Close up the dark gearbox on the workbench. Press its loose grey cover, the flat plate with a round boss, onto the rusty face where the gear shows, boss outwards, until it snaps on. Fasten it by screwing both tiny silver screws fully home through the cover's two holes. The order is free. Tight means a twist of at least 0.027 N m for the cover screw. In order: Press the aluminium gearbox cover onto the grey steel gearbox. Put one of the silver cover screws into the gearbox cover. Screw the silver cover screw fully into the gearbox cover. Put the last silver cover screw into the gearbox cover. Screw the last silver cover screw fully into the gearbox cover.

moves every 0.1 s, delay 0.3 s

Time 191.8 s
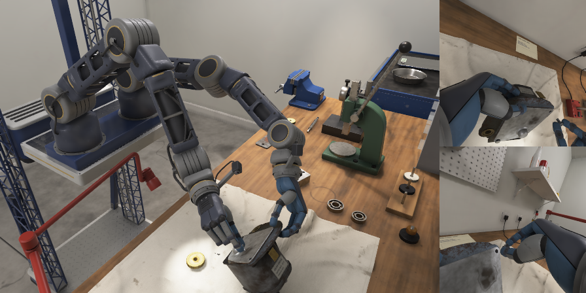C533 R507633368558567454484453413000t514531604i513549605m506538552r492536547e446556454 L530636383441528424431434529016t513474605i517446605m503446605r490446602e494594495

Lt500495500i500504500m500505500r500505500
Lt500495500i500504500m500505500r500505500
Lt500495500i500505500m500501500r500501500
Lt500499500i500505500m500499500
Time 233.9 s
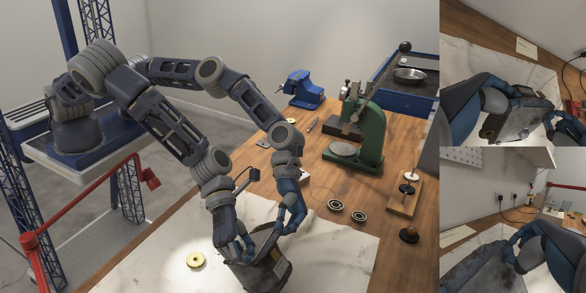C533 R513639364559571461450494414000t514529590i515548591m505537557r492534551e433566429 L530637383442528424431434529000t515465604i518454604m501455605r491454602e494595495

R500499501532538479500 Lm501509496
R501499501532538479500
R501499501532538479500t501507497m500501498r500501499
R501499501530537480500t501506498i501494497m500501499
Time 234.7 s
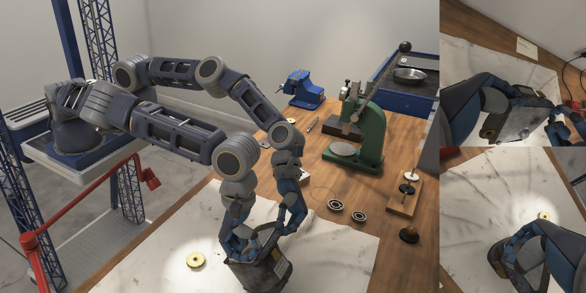C533 R514639364559571461438570534001t515529590i515548592m506538553r492535548e438587421 L530637384442528424431434529000t515465604i518454605m503454605r491454602e494595495

hold
Rt500499500m500500501 L496506499
Ri500501500m500500504r500500503
R499499501498498501500m500500505r500500504
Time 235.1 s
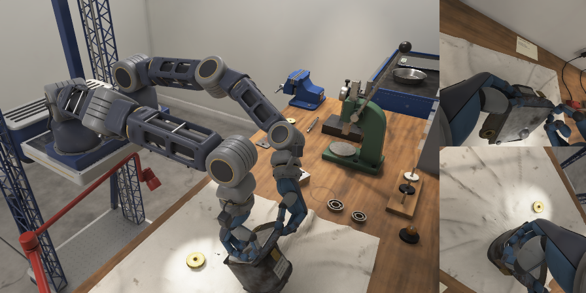C533 R514639364559571462440570539005t515526590i515551592m506537554r492534549e437587421 L530637384441528424431434529000t514465604i518454605m503454605r491454602e494595495

R499499501487486508500m500500505r500500505
R498499500475471516500m500500505r500500504
R498499500469463520500t500500501
R498499500468462521500
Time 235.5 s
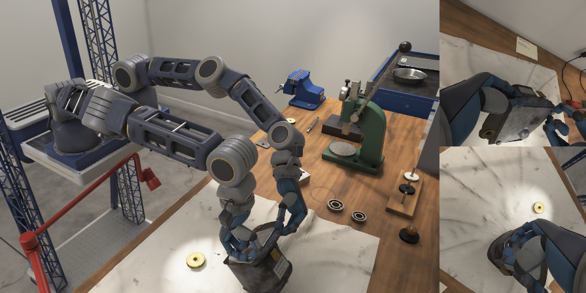C533 R514639364559571461434570527006t515526590i515552592m506536559r492533553e437585422 L530637383442528424431434529000t514465604i517454605m503454605r490454602e494595495

R498499500468462521500
R498499500468462521500
R499499500469462521500
R499499500469462521500e498484509 Lt502463475m501509495
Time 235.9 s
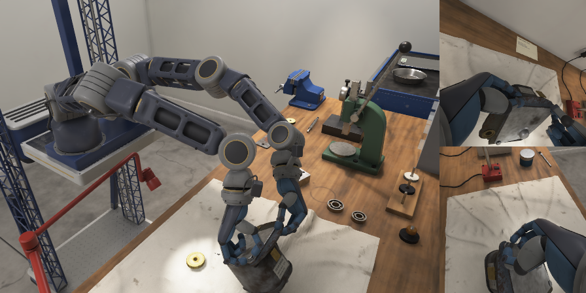C533 R513639364559571461421541455006t515526591i515552592m506536562r492533555e435572426 L530637383442528424431434529000t514465604i517454605m503454605r490454602e494595495

R499499500469463520500
R500499500470464519500e501491508
R500499500480476513500
R500498501492490505500e502498503
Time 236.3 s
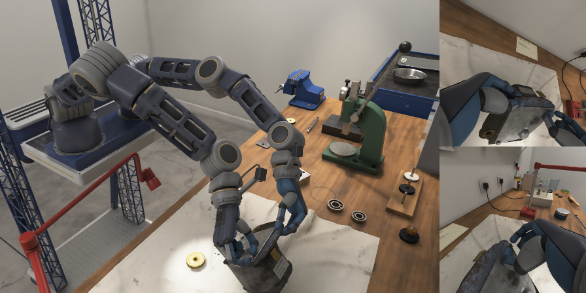C533 R513639364559571461457487411006t515526591i515552592m506536562r492533555e433564430 L530637383442528424431434529000t514465604i517454605m502454605r490454602e494595495

hold
Rt500503500i500496500
Rt500505500i500495500
Ri500495500
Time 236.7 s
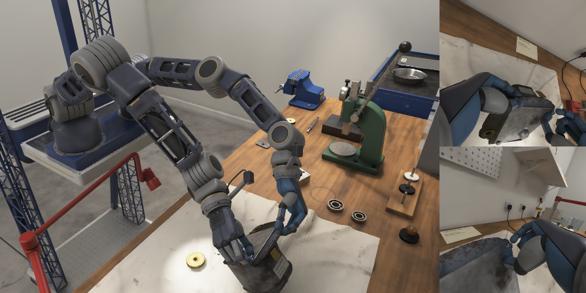C533 R513639364559571462481466408006t515526591i515552592m506536562r492533555e434562432 L530637384442528424431434529000t514465604i517454605m502454605r490454602e494595495

Rt500501500i501495500
Rt500500499i500498499
Rt501503497i501496497m500500499r500501499 Lt501463476
Rt501507495i501494495m500500497r500500497
Rt501508496i501493496
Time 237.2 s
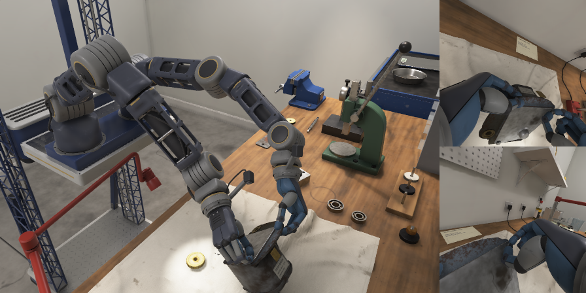C533 R513639364559571462480467408001t514528591i515548592m506536562r492533555e434562432 L530637384442528424431434529000t514465604i517454605m502454605r490454602e494595495

R499499501501501499500t501508497i502492496m500500497r500500498
R499499501510513493500m500500497r500500498e496506492
R499499501522527485500r500500498e496510489
R499499500529535481500i500492496m500500497r500500498
R500499501531538479500
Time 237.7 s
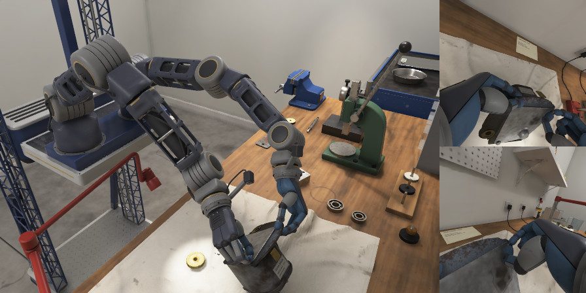C533 R513639364559571461477469408000t515529590i516548592m506536559r492534552e433563431 L530637383442528424431434529000t514465604i517454605m502454605r490454602e494595495

R500499501532539479500m500500497r500500498
R500499501533539479500
R500499501532538479500
R500499501532538479500i502492495m500501499r500501498
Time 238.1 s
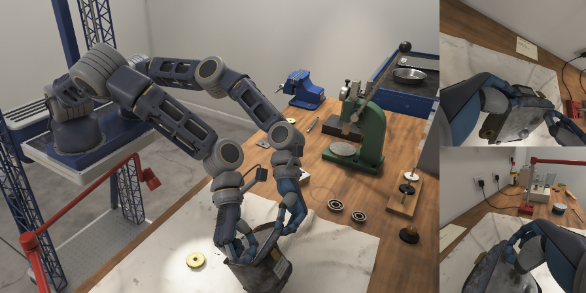C533 R513639364559570461430520431000t514530590i515547592m506536556r492534550e434569427 L530637383442528424431434529000t514465604i517454605m502454605r490454602e494595495

R500499501532538479500
R500499501531538479500i502493496e505533490 Lt501463476i498520489m502510495r500503499
R499499501522527485500t501503499i500497498r500500501
R499499500510511494500t500499500i499500500m500499500r500499501
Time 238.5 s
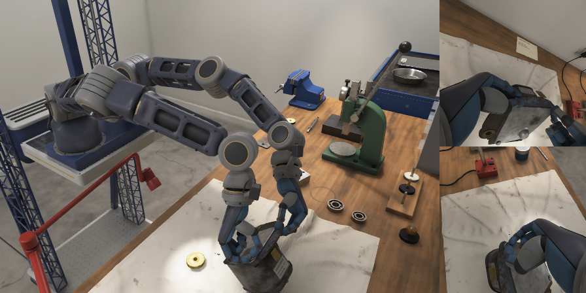C533 R514639364559571461423563498000t514530590i516547592m506537554r492534548e437581423 L530637383442528424431434529000t514465604i517454605m502454605r490454602e494595495

Rt500497500i499502500 Li497518490m500511494
Rt500495500i499504500
L495505499
Rt500499500 Lt500463476i497517491r500504499
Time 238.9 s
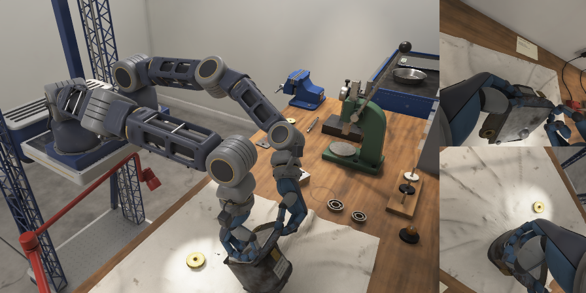C533 R514639364559571462440570539001t514529590i516548592m506537553r492534548e437588421 L530637384442528424431434529000t514465604i519454605m505454605r490453602e494595495

Ri499502500m500500502r500500501
R498499501499500500500m500500505r500500504
R498499501490489506500 Li498520489r500505498
R498499500477473515500m500500505r500500504
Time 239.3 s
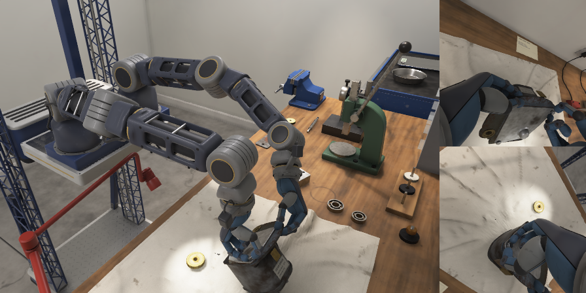C533 R514639364559571462440570538006t514526590i515552592m506536553r492534548e438588421 L530637384442528424431434529000t514465604i518454605m504454605r490453602e494595495

R499499501470464520500m499500504r500500503
R498499501468462521500r500500503
R498499500468461521500m500500502
R498499500468462521500m500500502
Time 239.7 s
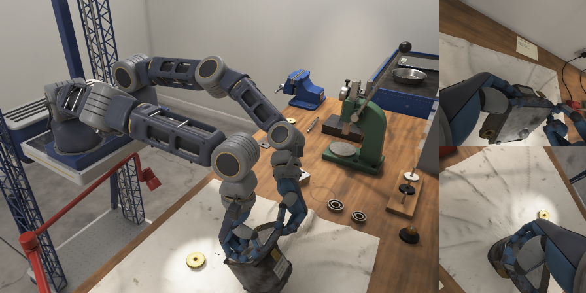C533 R514639364559571461424565504006t514526590i515553592m506536559r492534553e436580422 L530637384442528424431434529000t514465604i518454605m504454605r489454602e494595495

R499499500468462521500
R499499500469462521500e496483508
R499499500469463520500
R499499500469463520500m500501500
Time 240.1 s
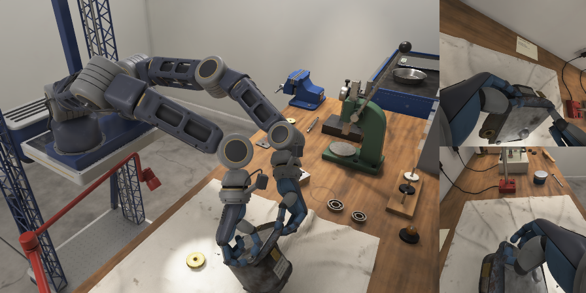C533 R513639364559571461428524435006t514526590i515553592m505536562r492534555e434568427 L530637384442528424431434529000t514465604i518454605m504454605r489454602e494595495

R500499501478473515500
R500499501490488506500
hold
Ri500498499
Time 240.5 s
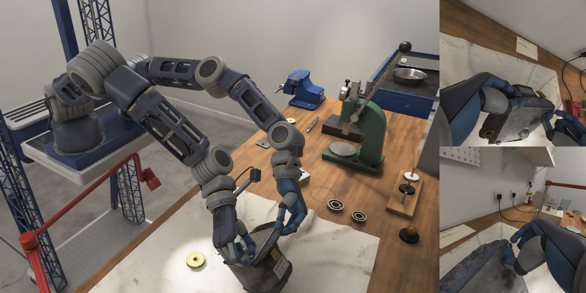C533 R513640364558571461474471408006t514526590i515553592m505536562r492534555e432564429 L530637384442528424431434529000t514465604i518454605m504454605r489454602e494595495

Rt501504500i501494499
hold
Rt500504500
Rt500498500i499500500 Lt499464476i498519490r501506498
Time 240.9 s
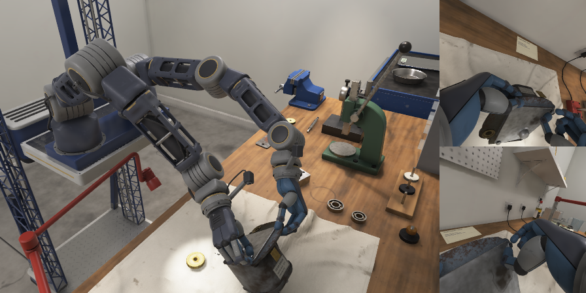C533 R513639364559571461480466408006t514526590i515552592m505537562r492534555e432564429 L530637384442528424431434529000t514465604i518454605m504454605r489454602e494595495

Rt500501499i500497499m500500499
Rt501505497i501495497m500500497r500500498
Rt501507497i502493496
Rm500500497r500500497
R499499501508509495500t501507497i502492496m500500497
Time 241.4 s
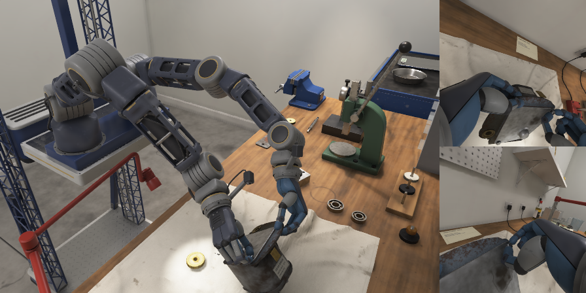C533 R513639364559571461480466408001t515529590i515548592m505537561r492534555e432564429 L530637384442528424431434529000t513465604i518454605m504454605r489454603e494595495

R499499500520524486500i501492496r500500498e504505499
R500499501528535481500m500500497r500500498
R500499501532538480500r500500498
R500499501532538479500
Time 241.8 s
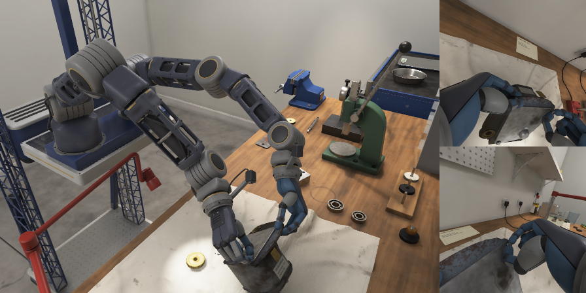C533 R513639364559571461462482409000t515529590i517548591m505537557r492534552e432564429 L530637384442528424431434529000t513465604i518454605m504454605r489454603e494595495

R500499501532539479500m500500498r500500498
R500499501533539478500
R500499501533539478500
R500498500532539479500m500501498r500501498
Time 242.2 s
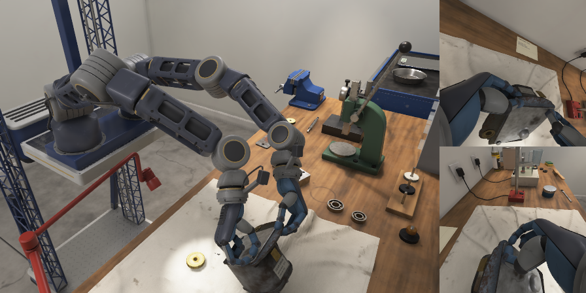C533 R513639364559571461422537449000t515529590i517547592m505537555r492534550e435571426 L530637384442528424431434529000t513465604i518454605m504454605r489454603e494595495

R500498500532538479500
R500498500525530483500t501504499i500496498m500500499r500500499
R499499500512515492500t500499500i500499500m500499501r500499501 Lt499464477r501507497
R499499500503504498500t500497500i500502500
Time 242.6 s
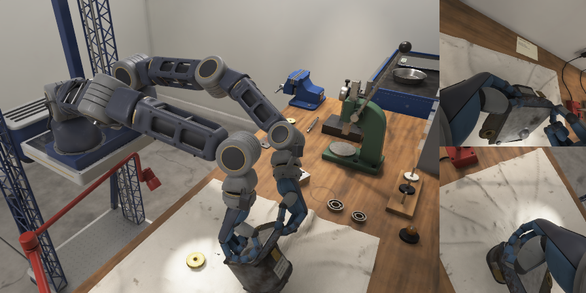C533 R514639364559571461431569522001t515530590i517548592m505538553r492534548e437584422 L530637384442528424431434529000t513465604i518454605m504454605r489454603e494595495

Rt500496500i500503500
Rt500496500
Rt500499500i500502500
Ri500502500m500500502r500500502
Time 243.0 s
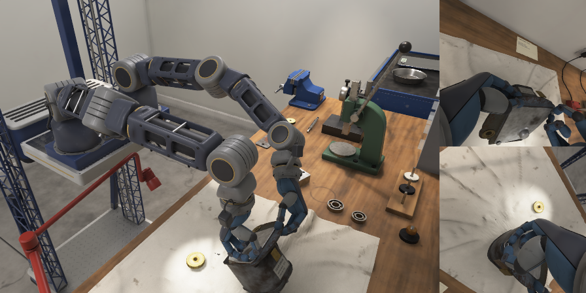C533 R514639364559571461440570538003t515528590i517550592m505537554r492534549e438587421 L530637383442528424431434529000t513465604i518454605m504454605r489454602e494595495

Ri499502500m500500505r500500504
R499499501493491504500t500500501m500500505r500500504
R498499501480476513500m500500505r500500504
R498499501471466519500i499500500m500500504r500500503
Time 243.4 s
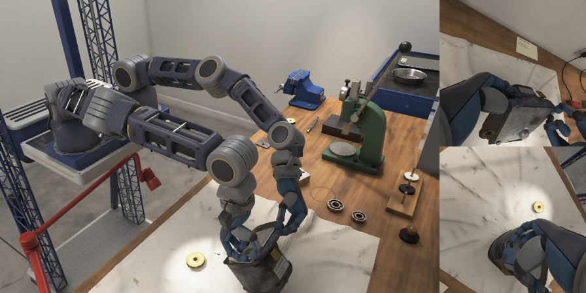C533 R514639364559571461440570538005t515526590i517552592m505537556r492533550e438587421 L530637383442528424431434529000t513465604i518454605m504454605r489454602e494595495

R498499500468462521500m500500503
R498499500468461521500m500500502r500500502e493474508
R498499500468462521500
R498499500468462521500
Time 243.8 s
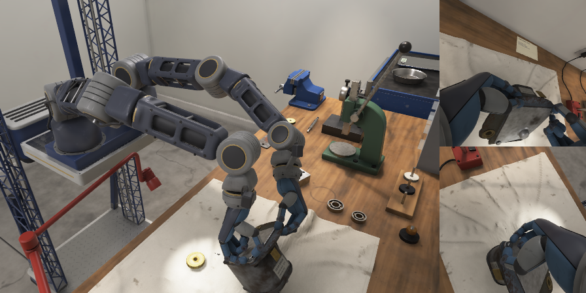C533 R514639364559571461420556480006t515526591i515553592m505536561r492533554e435576424 L530637383442528424431434529000t513465604i518454605m504454605r489454602e494595495

R499499500468462521500
R499499500469463520500
R500499500469463520500
R499499500475470516500e501494505
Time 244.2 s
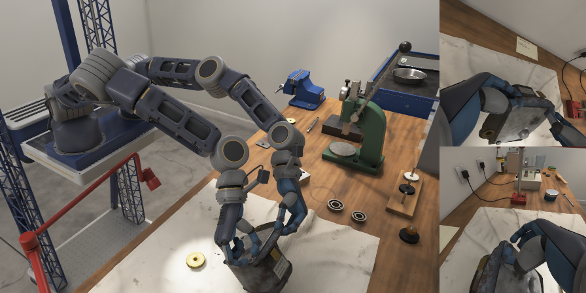C533 R513639364559571461440506420006t515526591i515553592m505536562r492533556e434566429 L530637384442528424431434529000t513465604i518454605m504454605r489454602e494595495

R500499501488485508500
hold
hold
hold
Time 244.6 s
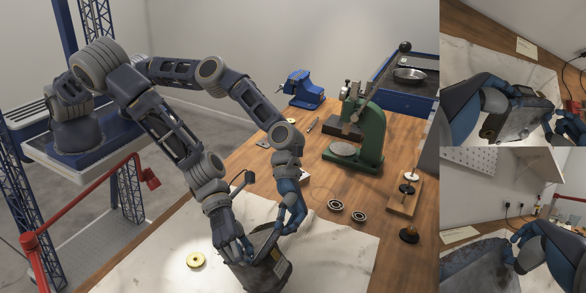C533 R513639364559571462480467408006t515526591i515553592m505536562r492533556e434563431 L530637384442528424431434529000t513465604i518454605m504454605r489454602e494595495

R499499500497497501500
R499499500495494503500t500505500i500495500
hold
Ri501494500
Rt500498500i501494500
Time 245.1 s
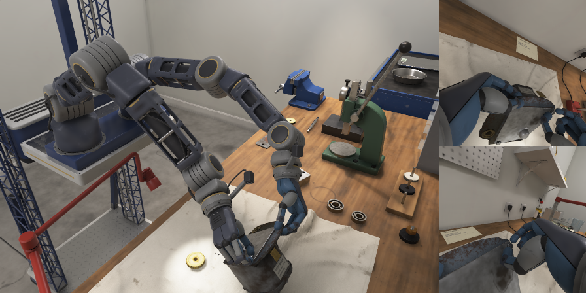C533 R513639364559571461484464408006t515526591i515553592m505536562r492533556e433563431 L530637383442528424431434529000t513465604i518454605m504454605r489454602e494595495

Rt500500498i500498498 Lt498464477r501508497
Rt501504497i501496497m500500498r500501498
R500500501500499500500t501509495i501494495m500500497r500500497
hold
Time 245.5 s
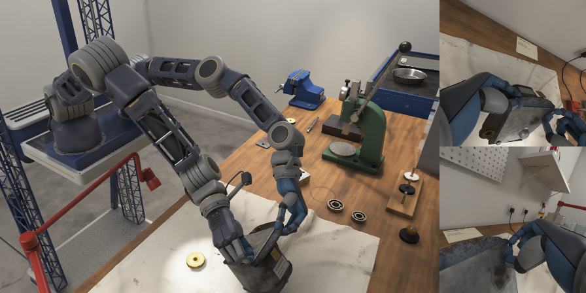C533 R513639363559571461486462409002t514528591i515547593m505536562r492533556e433563431 L530637384442528424431434529000t513465604i518454605m504454605r489454602e494595495

R499499501502503499500t501508497i501493496m500500497r500500498 Lr502509496
R500499501512516491500m500500497r500500498e496507492
R500498501524530483500r500500498e494513486
R499499500531537480500m500500497r500500498 Li498519490r501508496
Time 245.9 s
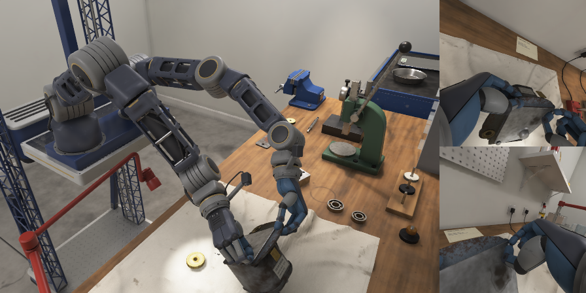C533 R513639364559571462484463408000t515530590i515547591m505536559r492534553e433563431 L530637383442528424431434529000t513466604i518454604m504454605r489455603e494595495

R499499501532538479500
R499499501532539479500m500500498r500500498
R500498501533539479500
R500498501533539478500m500501498r500500498 Li497517491r501507497
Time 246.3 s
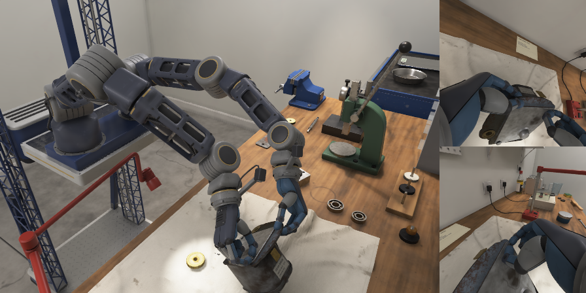C533 R514639364559571461437511423000t514530590i515548591m505537555r492534551e433568427 L530637383442528424431434529000t513466604i518455604m504455605r490455602e494595495

R500498501533539478500
R500498501533539479500 L495506499
R500498501531537480500t501505498i501494497r500501499
R499498501520524487500t500502499i500497499r500501500 Li496516492r500506497
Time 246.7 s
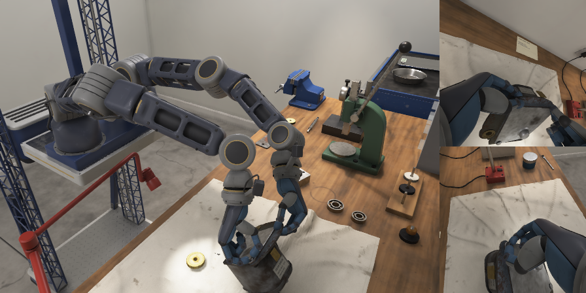C533 R514639364559571461421560487000t514530590i515548592m505537553r492534549e435579423 L530637384442528424431434529000t513466604i520455604m504455605r490455602e494595495

R499499501507509495500t500499500i500501500m500500501r500500501
Rt500497500i500503500r500499501
Rt500496500i500503499
hold
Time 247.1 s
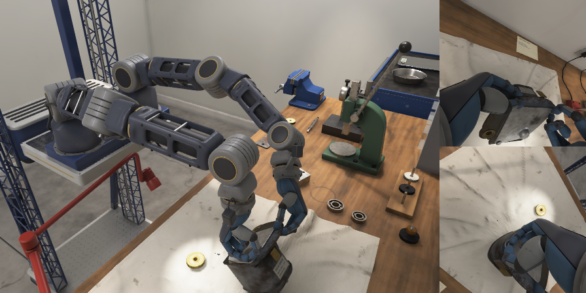C533 R514639364559571461438570534000t514530590i515548592m505538553r492534548e437587421 L530637384442528424431434529000t513466604i520455605m504455605r490455602e494595495

Rt500499500
hold
R499499501498498501500
R499499501488485508500
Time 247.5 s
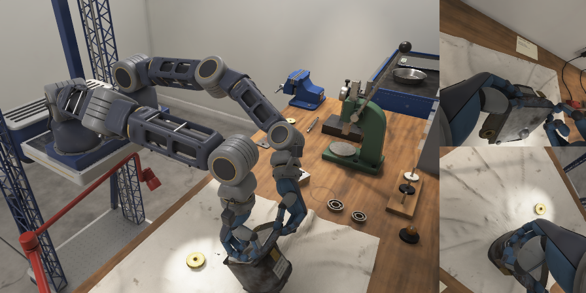C533 R514639364559571461438570534005t514527590i515551591m505538554r492534549e437587421 L530637383442528424431434529000t513466604i520455604m504455605r490455602e494595495

R498499500475470517500i499501500m500499503r500500502
R498499500469463521500t500499500 Lt500463477r501507497
R498499500468461521500r500500502
R498499500468461521500e492474507
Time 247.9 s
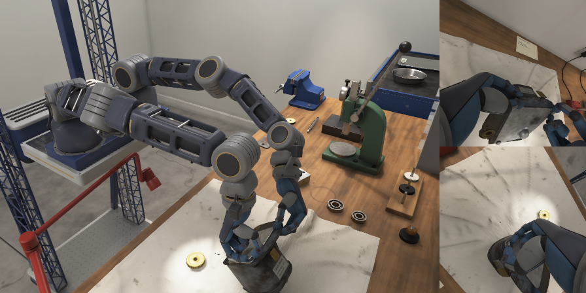C533 R514639364559571461424565505005t514527590i515552591m505537555r492533549e436582422 L530637383442528424431434529000t513466604i520455604m504455605r490455602e494595495

R498499500468462521500m500500502r500500502
R498499500467462521500m500500504r500500503
R499499500468461521500m500500504r500500503
R500499500469462521500m500500503r500500503e495489504 Lt500463476i496517491
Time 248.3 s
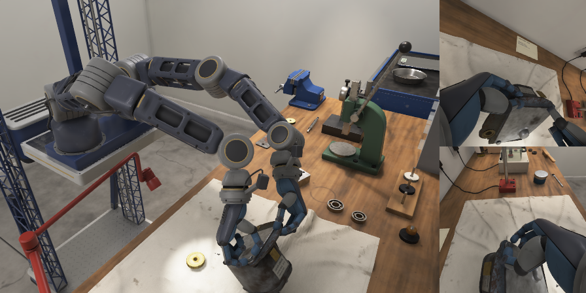C533 R513639364559571461428524435006t514526590i515552591m505536557r492533551e433570426 L530637383441528424431434529000t513466604i520455604m504455605r490455602e494595495

R500499500470464519500m500500502e498493504
R500499500479475512500
R500499501492490505500e502498503 Li498518490
hold
